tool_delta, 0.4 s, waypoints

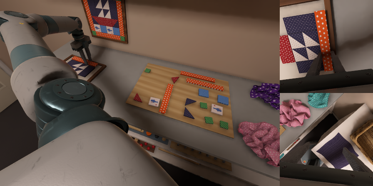R 540 307 -122, 0 100 0, 32 0 -95, 128. L -382 547 762, 0 100 0, 43 0 91, 34. Base. Head 52 50. Camera 582, 0 77 64, 100 0 0

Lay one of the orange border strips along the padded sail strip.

R500500500 L500499504500500500510 B500500500 E500500
